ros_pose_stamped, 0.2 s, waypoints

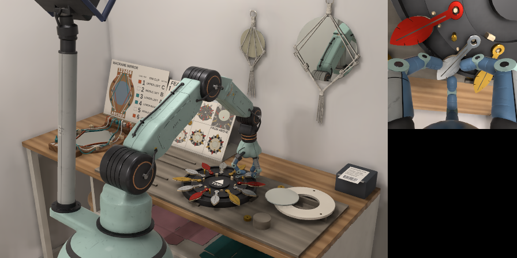R 605 7 43, 3 -3 -100, 39 92 -1, 30, tips 0 -26 133, 19 11 132, -19 10 133. Base. Camera -857 -932 950, 71 59 -38, 64 -77 -2
pose: {position: {x: 0.6050, y: 0.0072, z: 0.0425}, orientation: {x: 0.196, y: 0.980, z: -0.009, w: 0.019}}
gripper: {position: 0.0305}
thumb: {thumb_x: 0.0000, thumb_y: -0.0258, thumb_z: 0.1332}
index: {index_x: 0.0192, index_y: 0.0106, index_z: 0.1319}
middle: {middle_x: -0.0195, middle_y: 0.0103, middle_z: 0.1326}
base: {forward: 0.0000, left: 0.0000, turn_left: 0.000}

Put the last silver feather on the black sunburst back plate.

pose: {position: {x: 0.6034, y: 0.0080, z: 0.0400}, orientation: {x: 0.196, y: 0.980, z: -0.009, w: 0.019}}
gripper: {position: 0.0155}
thumb: {thumb_x: 0.0000, thumb_y: -0.0175, thumb_z: 0.1292}
index: {index_x: 0.0162, index_y: 0.0048, index_z: 0.1292}
middle: {middle_x: -0.0157, middle_y: 0.0044, middle_z: 0.1295}
